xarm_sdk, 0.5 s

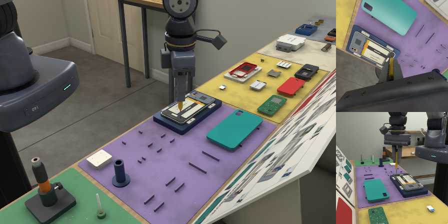R 504 115 99, 0 0 -100, 49 -87 0, 11. Base. Camera 713 -456 449, -33 77 -55, 92 38 -1
arm.set_servo_cartesian([503.6, 114.9, 98.8, 179.8, 0.0, 29.1])
arm.set_gripper_position(86)
base.move(0.0, 0.0, 0.0)

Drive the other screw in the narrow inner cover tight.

arm.set_servo_cartesian([503.3, 114.5, 99.6, 179.9, -0.1, 29.9])
arm.set_gripper_position(1)
base.move(0.0, -0.2, 0.0)
